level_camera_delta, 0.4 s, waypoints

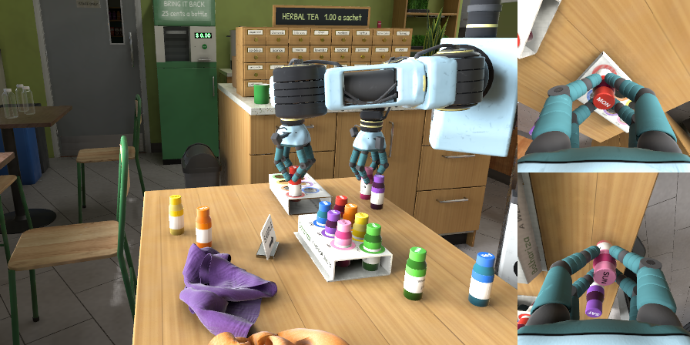R 307 371 1172, 0 100 0, 93 0 37, 12, tips 19 -12 132, 19 15 132, -19 15 132, -19 -13 132. L 94 335 1076, 7 100 1, -82 5 57, 3, tips 20 8 130, 19 -11 130, -19 -10 131, -19 11 130. Base. Camera 436, 0 29 96, 100 0 0

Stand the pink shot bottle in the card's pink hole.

R500500500500500500488t500508495i500486494m500486494r500515493 L506527502499500507497t498493497i500510495m500513494r500490496 B500500500
